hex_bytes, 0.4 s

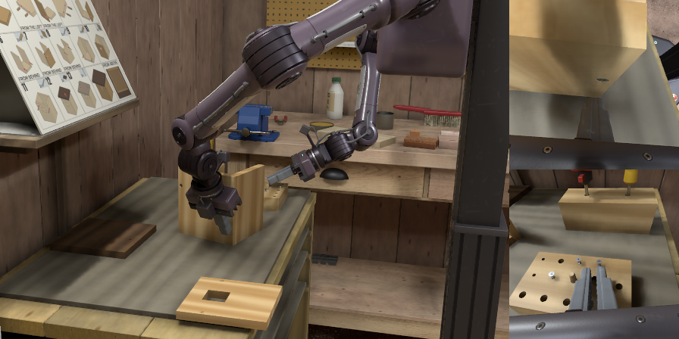R 62 526 1863, -88 47 -1, -2 0 100, 6. L -53 536 1482, 26 86 43, 86 -1 -52, 0. Base. Camera 595, 1 26 97, 100 -2 0

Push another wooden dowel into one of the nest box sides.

8E9802786800800800FFF800800800800800800FFF800800800
